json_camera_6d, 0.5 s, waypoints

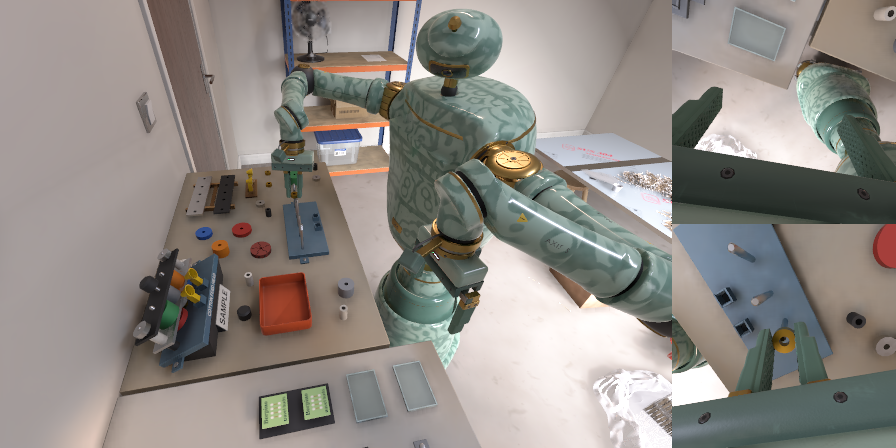R -121 -89 931, -3 89 46, -100 -5 4, 20. L 168 124 549, -2 77 63, -32 -60 73, 110. Base. Camera 1528, 2 -77 -63
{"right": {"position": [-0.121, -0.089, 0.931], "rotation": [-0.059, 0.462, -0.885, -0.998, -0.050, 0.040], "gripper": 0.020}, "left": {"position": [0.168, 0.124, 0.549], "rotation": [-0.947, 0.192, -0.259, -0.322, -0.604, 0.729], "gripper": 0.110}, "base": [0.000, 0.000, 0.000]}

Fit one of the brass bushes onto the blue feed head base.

{"right": {"position": [-0.116, -0.070, 0.947], "rotation": [-0.065, 0.466, -0.882, -0.997, -0.056, 0.044], "gripper": 0.013}, "left": {"position": [0.169, 0.124, 0.549], "rotation": [-0.946, 0.192, -0.260, -0.322, -0.604, 0.729], "gripper": 0.110}, "base": [0.000, 0.000, 0.000]}
